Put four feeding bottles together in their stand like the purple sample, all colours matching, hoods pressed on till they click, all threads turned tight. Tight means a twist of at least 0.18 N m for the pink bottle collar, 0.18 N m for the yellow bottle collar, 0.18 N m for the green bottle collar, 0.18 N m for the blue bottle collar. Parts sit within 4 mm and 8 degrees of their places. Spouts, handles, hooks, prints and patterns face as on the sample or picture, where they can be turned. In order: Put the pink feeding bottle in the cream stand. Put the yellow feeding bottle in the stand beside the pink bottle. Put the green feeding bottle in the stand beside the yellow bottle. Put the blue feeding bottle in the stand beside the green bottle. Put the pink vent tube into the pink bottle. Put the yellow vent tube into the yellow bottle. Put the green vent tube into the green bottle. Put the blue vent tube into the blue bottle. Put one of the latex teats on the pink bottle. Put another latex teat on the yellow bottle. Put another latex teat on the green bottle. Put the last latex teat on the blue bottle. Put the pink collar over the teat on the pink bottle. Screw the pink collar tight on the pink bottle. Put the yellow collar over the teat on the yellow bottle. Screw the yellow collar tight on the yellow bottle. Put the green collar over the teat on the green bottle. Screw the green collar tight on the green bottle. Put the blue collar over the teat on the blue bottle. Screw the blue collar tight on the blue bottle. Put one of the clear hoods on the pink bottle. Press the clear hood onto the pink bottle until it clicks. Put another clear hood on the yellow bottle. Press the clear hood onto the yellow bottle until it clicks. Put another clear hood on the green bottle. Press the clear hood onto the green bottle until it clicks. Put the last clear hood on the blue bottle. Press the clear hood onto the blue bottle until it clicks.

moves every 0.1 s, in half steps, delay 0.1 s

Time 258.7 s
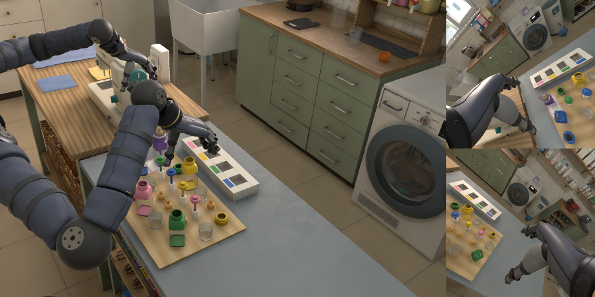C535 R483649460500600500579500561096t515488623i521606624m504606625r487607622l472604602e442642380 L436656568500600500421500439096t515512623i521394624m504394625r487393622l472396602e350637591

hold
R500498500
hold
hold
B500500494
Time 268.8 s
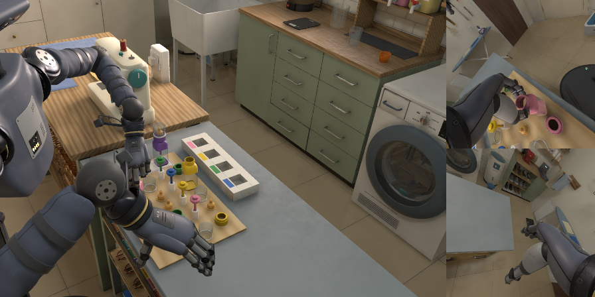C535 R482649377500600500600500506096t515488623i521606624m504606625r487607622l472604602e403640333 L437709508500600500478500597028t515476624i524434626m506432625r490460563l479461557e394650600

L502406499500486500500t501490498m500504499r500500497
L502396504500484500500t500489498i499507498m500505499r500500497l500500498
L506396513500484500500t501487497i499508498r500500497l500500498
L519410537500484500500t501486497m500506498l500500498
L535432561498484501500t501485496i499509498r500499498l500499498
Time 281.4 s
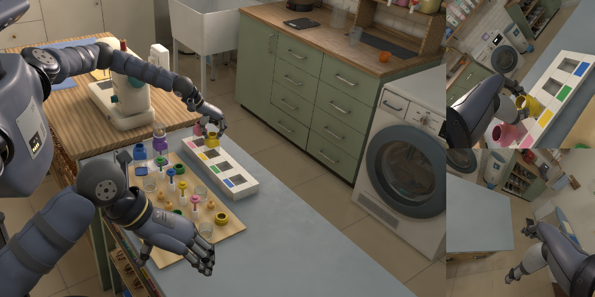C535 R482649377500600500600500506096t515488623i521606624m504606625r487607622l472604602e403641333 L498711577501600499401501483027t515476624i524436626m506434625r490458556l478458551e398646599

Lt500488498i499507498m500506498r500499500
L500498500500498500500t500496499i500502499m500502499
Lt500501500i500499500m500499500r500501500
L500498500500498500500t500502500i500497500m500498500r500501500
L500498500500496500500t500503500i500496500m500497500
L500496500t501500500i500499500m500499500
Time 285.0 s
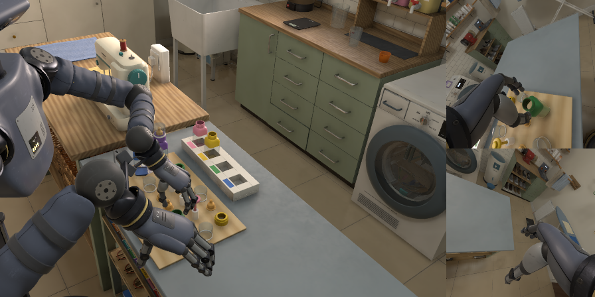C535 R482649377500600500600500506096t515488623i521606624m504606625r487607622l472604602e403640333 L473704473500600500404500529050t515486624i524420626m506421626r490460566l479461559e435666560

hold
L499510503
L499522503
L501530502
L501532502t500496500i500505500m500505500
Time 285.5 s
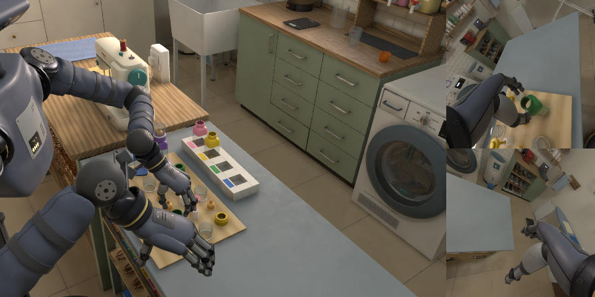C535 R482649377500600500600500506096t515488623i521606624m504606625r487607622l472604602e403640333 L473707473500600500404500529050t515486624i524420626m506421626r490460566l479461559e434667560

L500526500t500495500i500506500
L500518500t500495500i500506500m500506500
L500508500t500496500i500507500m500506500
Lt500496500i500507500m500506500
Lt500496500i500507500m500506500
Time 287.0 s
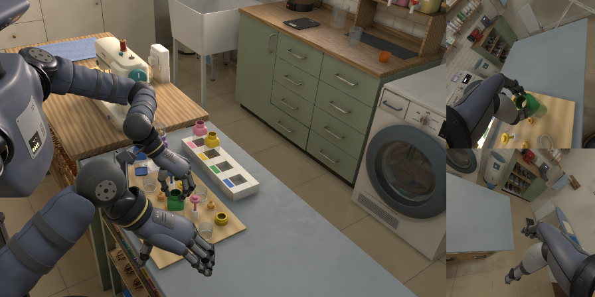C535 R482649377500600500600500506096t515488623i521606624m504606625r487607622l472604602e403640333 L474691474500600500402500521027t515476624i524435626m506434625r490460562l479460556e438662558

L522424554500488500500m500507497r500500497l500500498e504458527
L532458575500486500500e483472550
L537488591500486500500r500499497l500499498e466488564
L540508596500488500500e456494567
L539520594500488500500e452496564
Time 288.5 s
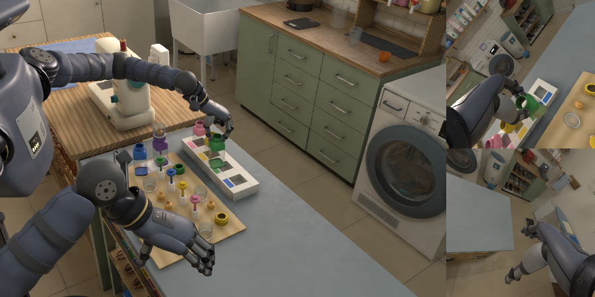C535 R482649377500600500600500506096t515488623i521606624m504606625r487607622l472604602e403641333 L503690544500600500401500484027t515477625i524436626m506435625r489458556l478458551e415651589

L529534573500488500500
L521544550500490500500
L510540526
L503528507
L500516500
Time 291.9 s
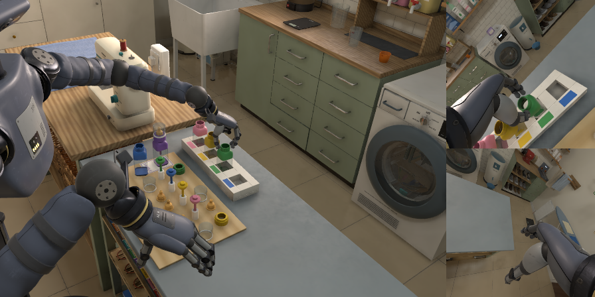C535 R483649377500600500600500506096t515488623i521606624m504606625r487607622l472604602e403641333 L510707559500600499405500469041t514483624i524428626m506427625r490458557l478458552e414656589

L434440500500540500500l501502503e440454547
L410464500500542500500t500499500r500500504l501502503e420450552
L396484499500544500500r500500502
L395494497498544501500r500500502l500500502
L395496497499544503500
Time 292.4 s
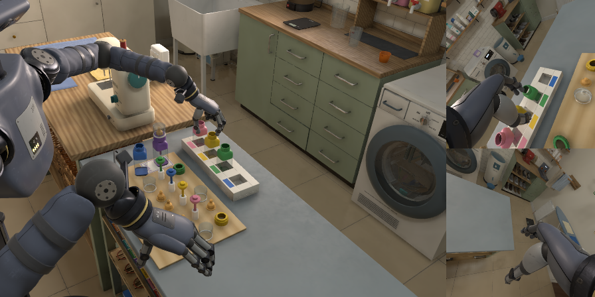C535 R482649377500600500600500506096t515488623i521606624m504606625r487607622l472604602e403641333 L490694558501600500400501505050t515486624i524421626m506421625r490459564l479462558e396644601

L395496497499542503500l500499501
L395496496498538501500
L393496496500534500500
L394498498500520500500
L395500497
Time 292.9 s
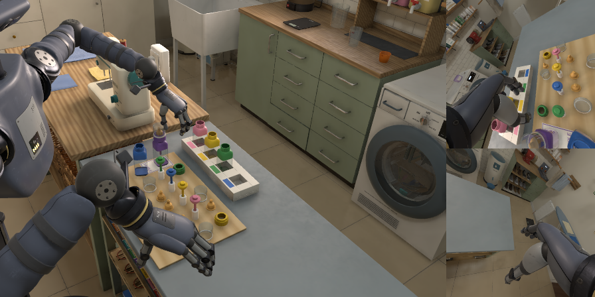C535 R482649377500600500600500506096t515488623i521606624m504606625r487607622l472604602e403641333 L462692558501600501409501542050t515486624i524421626m506421625r490460566l478461559e371627606

L398506498
L404516498499500503500
L428536498
L458554500
L480548500
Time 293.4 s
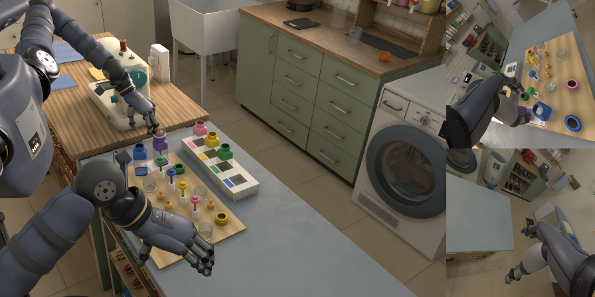C535 R482649377500600500600500506096t515488623i521606624m504606625r487607622l472604602e403641333 L436696557501600500410500544050t515486624i524421626m506421625r490460566l478461559e354609602

L494532501
L500516500
L499506498
hold
L500500500
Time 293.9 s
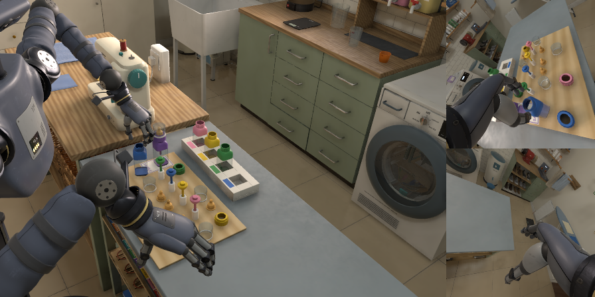C535 R482649377500600500600500506096t515488623i521606624m504606625r487607622l472604602e403641333 L433704557500600500410500544050t515486624i524421626m506421625r490460566l478461559e355611603

hold
hold
hold
hold
L498508501
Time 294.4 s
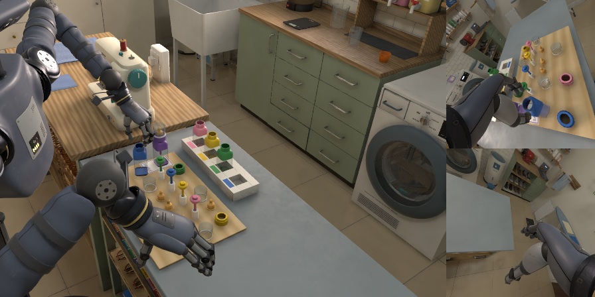C535 R482649377500600500600500506096t515488623i521606624m504606625r487607622l472604602e403641333 L433704557500600500410500544050t515486624i524421626m506421625r490460566l478461559e355612603

L499518503
L499528503
L501532502t500496500i500505500m500504500
L500526500t500495500m500505500
L500516500t500495500i500506500m500505500
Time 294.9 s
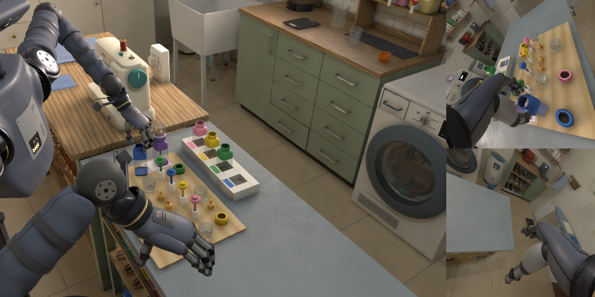C535 R482649377500600500600500506096t515488623i521606624m504606625r487607622l472604602e403641333 L433711557500600500410500544046t515484624i524423626m506423625r490460566l478461559e357615604

L500508500t500496500i500507500m500505500
Lt500496500i500507500m500505500
Lt500496500i500507500m500505500
Lt500496500i500507499m500505500
Lt500495500i500507499m500505500
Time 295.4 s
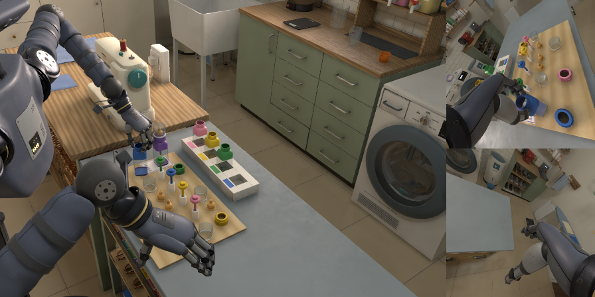C535 R482649377500600500600500506096t515488623i521606624m504606625r487607622l472604602e403641333 L433712557500600500410500544031t515478625i524433626m506431625r490460566l478461559e358616604

Lt500500499i500502500m500505500
Lm500505500
L500496500500498500500t500494499i499503499m500501499
L498482501t501487498i499506498m500502498r500500498l501500499
L498462501500498500500t501485498i499506498m500502498r500500497l501500497
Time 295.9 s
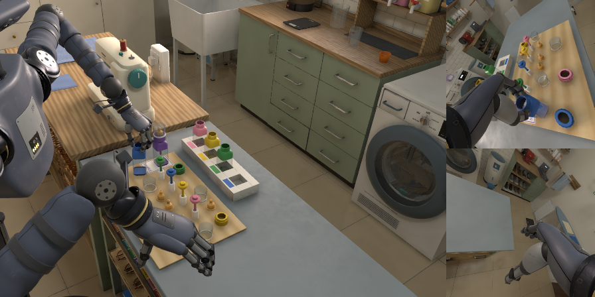C535 R482649377500600500600500506096t515488623i521606624m504606625r487607622l472604602e403641333 L433711557500600500410500543028t515478624i524435626m506434625r490460566l478461559e358616604

L500432500500494500500t501488498m500504499e466466487
L499406498500492500500i499507498m500505499r500500497e453454480
L499394498500492500500r500500497l501499498e453446475
L502392499500492500500t501488498i499508498m500506498l501499498e456450472
L510392498500492500500t501486497r500500497l500500498e462466475
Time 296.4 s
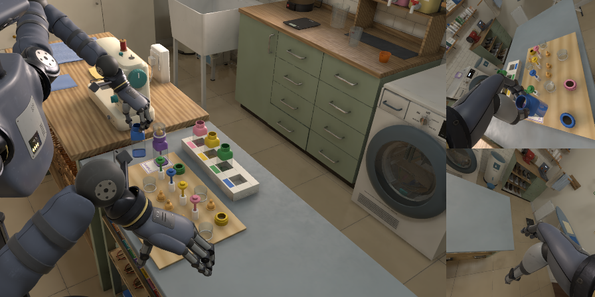C535 R482649377500600500600500506096t515488623i521606624m504606625r487607622l472604602e403641333 L433688557500600500407500538027t515476624i524435626m506434625r490460561l479460555e348605599

L522398494498492501500t502485496i498509497m500507497l500500498
L550418490498492501500t502484496r500499497l500500498
L579442486498492501500l500499498
L598474484498492501500i499508498r500499498l500499498
L608502481500492500500
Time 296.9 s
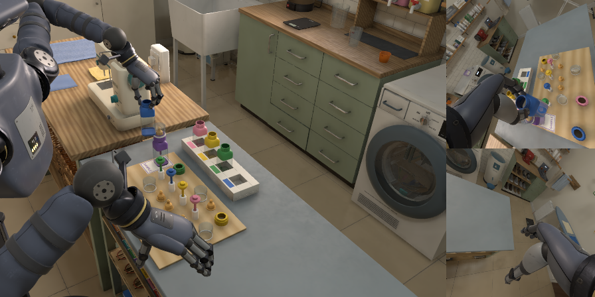C535 R482649377500600500600500506096t515488623i521606624m504606625r487607622l472604602e403641333 L446666555500600500405500531027t515476624i524435625m506434625r490459558l478459552e351606600

L609514479500492500500r500499499l500499499
L606516478502490499500e633630498
L604516477502490499500e626608477
L606516476501492497500r500499499
L606518478501492497500
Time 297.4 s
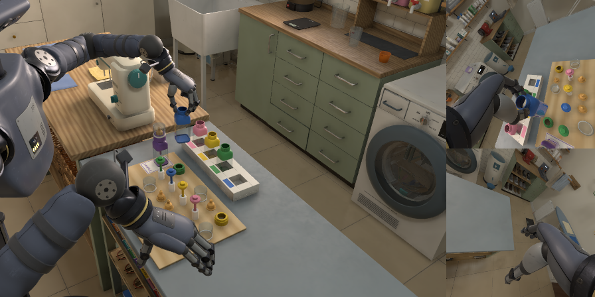C535 R482649377500600500600500506096t515488623i521606624m504606625r487607622l472604602e403641333 L476670549499600499403499522027t515476624i524435625m506434625r490458557l478458551e387639603

L607518479502492499500
L607518479502492499500
L607520479504492498500
L601530480503492497500
L591544482503492497500
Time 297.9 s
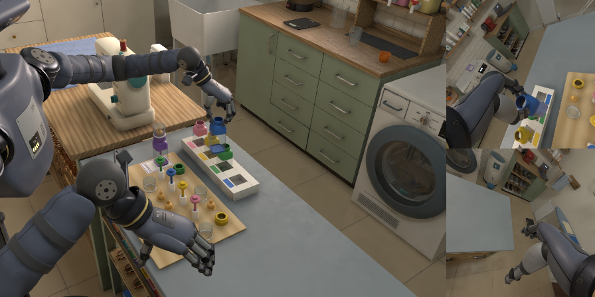C535 R482649377500600500600500506096t515488623i521606624m504606625r487607622l472604602e403641333 L505675543499600499401499515027t515476624i524435625m506434625r490457556l478458551e415652589

L573562486503492497500
L556576492501494497500
L534582498501494497500
L515578500501494497500
L503560503
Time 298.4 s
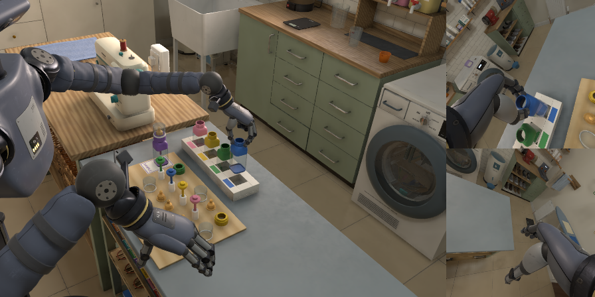C535 R483649377500600500600500506096t515488623i521606624m504606625r487607622l472604602e403641333 L521694540499600499400499508027t515476624i524435625m506434625r490457556l478458551e426660577

L501538502
L500516500502500499500e495498504
L500504500e500494504
L501500502
L498502501
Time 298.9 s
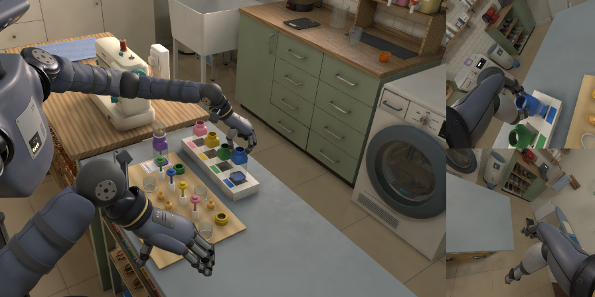C535 R482649377500600500600500506096t515488623i521606624m504606625r487607622l472604602e403641333 L521701540500600500400500507027t515476624i524435625m506434625r490457556l478458551e425662576

hold
hold
L500500500
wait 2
L500502500502492499500
L503504501504488498500
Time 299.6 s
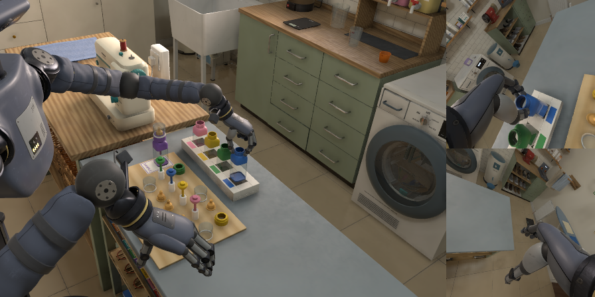C535 R482649377500600500600500506096t515488623i521606624m504606625r487607622l472604602e403641333 L521701540500600500400500506027t515476624i524435625m506434625r490457556l478458551e425662576

L502508499502492499500
L500512500
L499514503
L499514503
L500520500
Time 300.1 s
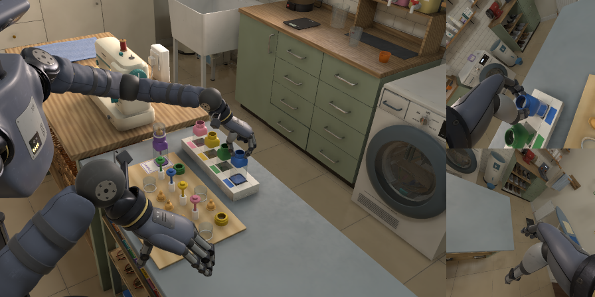C535 R482649377500600500600500506096t515488623i521606624m504606625r487607622l472604602e403641333 L521704540500600501400500501027t515476624i524435625m506434625r490457556l478458551e425664575

L500526500
L500526500
L500522500
L500512500
hold
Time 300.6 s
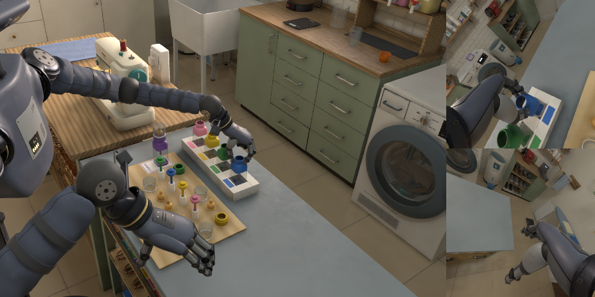C535 R482649377500600500600500506096t515488623i521606624m504606625r487607622l472604602e403641333 L521711540500600501400500501027t515476624i524435625m506434625r490457556l478458551e424666574

hold
L499500498502498499500t502488497i499507498m500505498
Lt501496499i499502499m500502499
L500498500501498502500t500501500i500499500m500499500
L498498501499496503500t500502500i500498500m500498500
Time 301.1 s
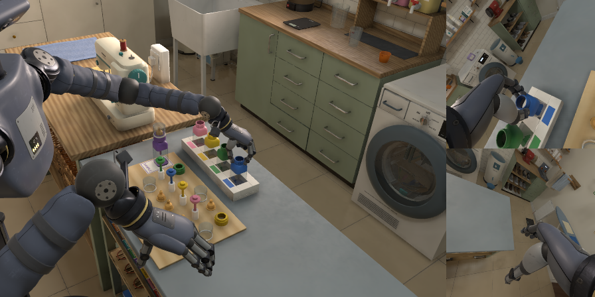C535 R482649377500600500600500506096t515488623i521606624m504606625r487607622l472604602e403641333 L521711540501600502400501500028t515477624i524435625m506434625r490457556l478458551e424667574

Lt500503500i500497500m500496500
L500496500499498498500t499500500i500499500m500499500
L500484500t500504500i500493500m500494500r500500501l500500501
L497472497t500506500i500489500m500491500r500500503l501502503
L485456483r500501504l500501503
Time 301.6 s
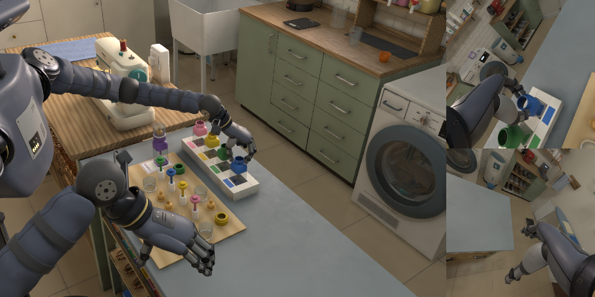C535 R482649377500600500600500506096t515488623i521606624m504606625r487607622l472604602e403641333 L521708540501600501400501498036t515480624i525429626m506429625r490458556l478458551e424666574

L469450466500502500500i499495500r500502507l501502505
L452470447t500501500l500501503
L439494434499504503500r499500504
L436506428r500500502l500500502
L436506428498502501500r500500502e491514495
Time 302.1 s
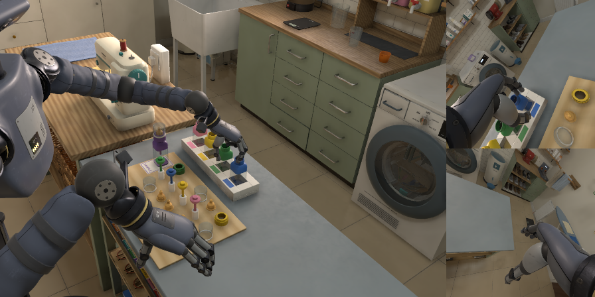C535 R482649377500600500600500506096t515488623i521606624m504606625r487607622l472604602e403641333 L509701527500600501400500500048t515485624i524422626m506422625r490459564l478461556e423666576

L435506426498504501500
L434508429l501500502
L436508428500504500500
L439510429
L453524445498502501500
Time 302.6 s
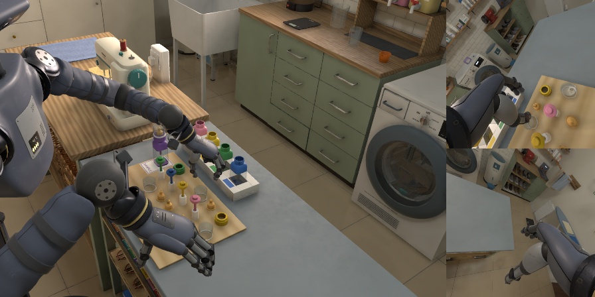C535 R482649377500600500600500506096t515488623i521606624m504606625r487607622l472604602e403640333 L492703506501600500400501503048t515485624i524422626m506422625r490459566l479461559e421672572

L467538462
L483534482
L493526494
L500514500
hold
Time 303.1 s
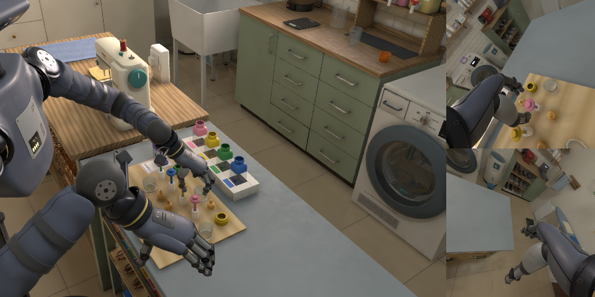C535 R482649377500600500600500506096t515488623i521606624m504606625r487607622l472604602e403640333 L485711499500600500400500503048t515485624i524422626m506422625r490459566l479461560e419678568

L500500500
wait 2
L499510503
L499522503
L501530502
L501534502t500496500i500505500m500504500e495504503
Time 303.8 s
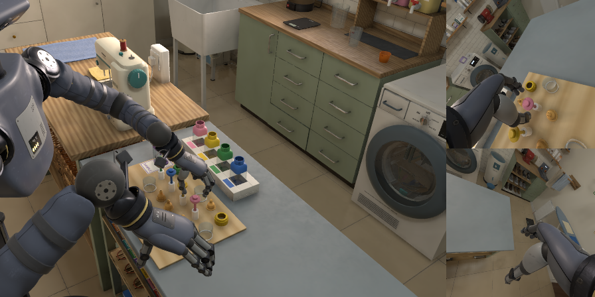C535 R482649377500600500600500506096t515488623i521606624m504606625r487607622l472604602e403640333 L485713499500600500400500504048t515485624i524422626m506422625r490459566l479461560e418679569

L500528500t500495500m500505500
L500518500t500495500i500505500
L497510499t500496500i500506500m500505500
Lt500496500i500505500m500505500
L500500500t500496500i500506500m500505500
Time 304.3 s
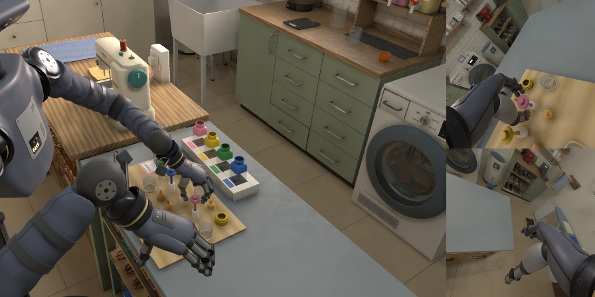C535 R482649377500600500600500506096t515488623i521606624m504606625r487607622l472604602e403641333 L485720499500600500400500503037t515480624i524428626m506427625r490459566l479461560e416680569

Lt500496500i500506500m500505500
Lt500496500i500506500m500505500
Lt500499500i500501500m500501500
Lt501494499i500502499m500501499
L500496500t501488497i499504498m500503498r500500497l500500497
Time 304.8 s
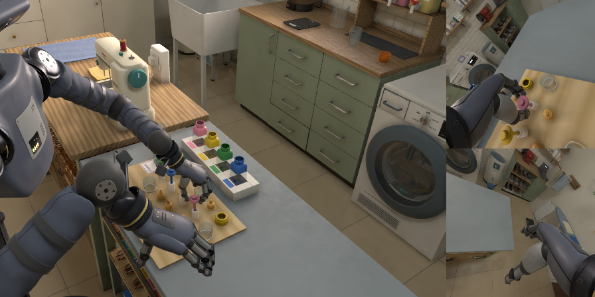C535 R482649377500600500600500506096t515488623i521606624m504606625r487607622l472604602e403641333 L485720499500600500400500504029t515478625i524434626m506433626r490459566l479461560e416680569

L500484500t501485497i499507498m500505498
L501466502500498500500t501487497r500500497
L499440507t501487497i499508498m500506498r500500497l501499498
L499422518500496500500r500500497l501499498
L500436553500494500500l501499498
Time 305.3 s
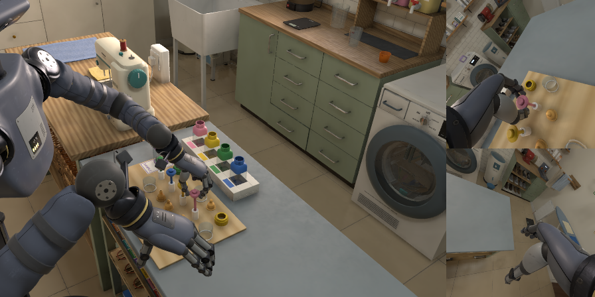C535 R482649377500600500600500506096t515488623i521606624m504606625r487607622l472604602e403641333 L485712500500600500400500503027t515475624i524434625m506433625r490460562l479460556e418678569

L500460586501492502500r500500497l500500498
L499472599501490502500e463460563
L500474601500490500500m500505499r500499497l500500498
L500472601500490500500
L499472599500490500500
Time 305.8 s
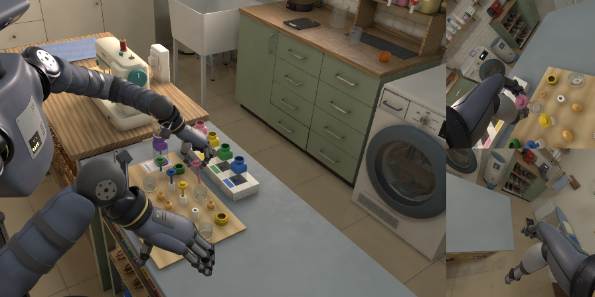C535 R482649377500600500600500506096t515488623i521606624m504606625r487607622l472604602e403640333 L485700522500600500400500495025t515474624i524436625m506434624r490459558l479460553e411668583

L500472597500490500500r499499499l500499499
L499474599500490500500
L500472601500490500500
L500472601500490500500r500499499l500499499
L499472599500490500500
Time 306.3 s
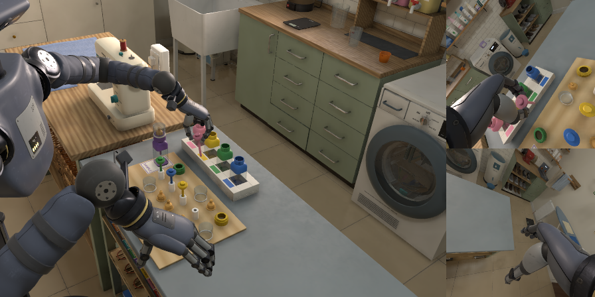C535 R482649377500600500600500506096t515488623i521606624m504606625r487607622l472604602e403640333 L485691552500600500401500484025t515474624i524436625m507434625r490458557l478459552e395654598

L499472599500490500500
L499472599502490499500
L499472599502490499500
L499474599500490500500
L500478597500490500500
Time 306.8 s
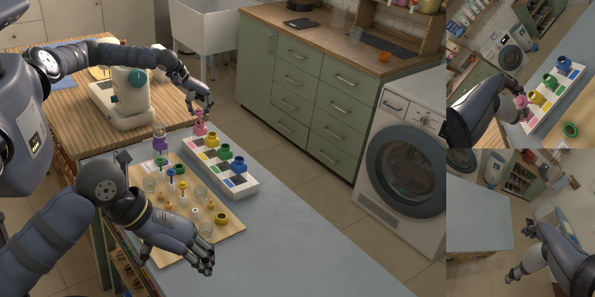C535 R482649377500600500600500506096t515488623i521606624m504606625r487607622l472604602e403640333 L485684577500600500403500476025t515474624i524436625m507434625r490457556l478458551e387644603

L501494583500492500500
L501514564501492502500
L501524535
L499524512
L498516501
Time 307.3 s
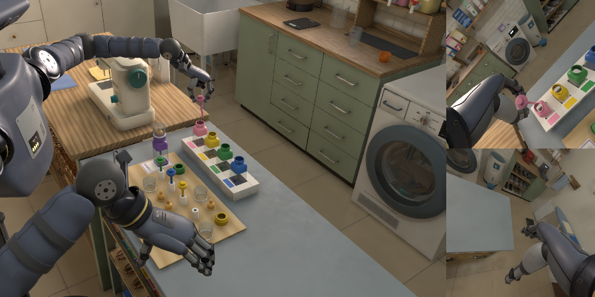C535 R482649377500600500600500506096t515488623i521606624m504606625r487607622l472604602e403640333 L485684597499600500405499469025t515474624i524436625m507434625r490457556l478458551e383640604

L500506500
hold
hold
hold
L500512496499500503500
L502528495500500504500e512510497
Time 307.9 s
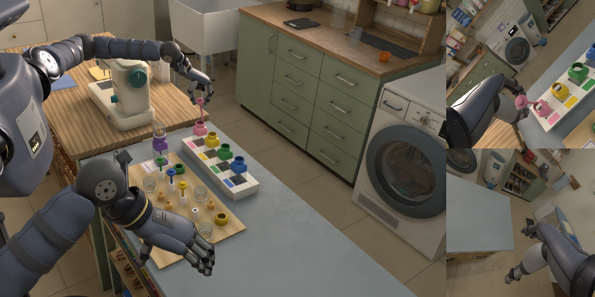C535 R482649377500600500600500506096t515488623i521606624m504606625r487607622l472604602e403640333 L485687598499600500405499469025t515474624i524436625m507434625r490457556l478458551e383640604

L503546497500500509500e517518494
L504558498499500512500t502488497i499506499m499506498e523524492
L504564498498500514500
L503560501497500512500
L500546500499500507500
